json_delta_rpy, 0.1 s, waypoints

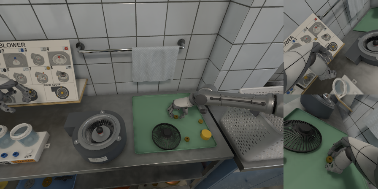R 604 -258 24, 0 0 -100, 39 92 0, 32, tips 15 27 134, 26 75 135, 7 75 135, -11 44 71. L 530 436 278, 0 0 -100, -94 34 0, 40, tips 14 -22 134, 25 -79 135, 7 -79 135, -11 -43 71. Base. Camera 137 -7 663, 72 -7 -69, -9 -100 0

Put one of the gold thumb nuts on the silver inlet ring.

{"right": {"position": {"x": 0.1, "y": 0.1, "z": 0.1}, "rotation": {"roll": -0.1, "pitch": -0.1, "yaw": 0.0}, "grip": 0.18, "thumb": {"thumb_x": 0.9, "thumb_y": 6.1, "thumb_z": 0.0}, "index": {"index_x": 0.0, "index_y": -7.6, "index_z": 0.0}, "middle": {"middle_x": 0.0, "middle_y": -8.7, "middle_z": 0.0}, "ring": {"ring_x": 0.0, "ring_y": 0.0, "ring_z": 0.1}}, "left": {"position": {"x": 0.2, "y": 0.2, "z": 0.0}, "rotation": {"roll": 0.0, "pitch": -0.1, "yaw": -0.5}, "thumb": {"thumb_x": -0.3, "thumb_y": 0.9, "thumb_z": 0.3}, "middle": {"middle_x": 0.0, "middle_y": 0.1, "middle_z": 0.0}, "ring": {"ring_x": 0.0, "ring_y": 0.2, "ring_z": -1.4}}, "base": {"forward": 0.7, "left": -0.6, "turn_left": 0.0}}
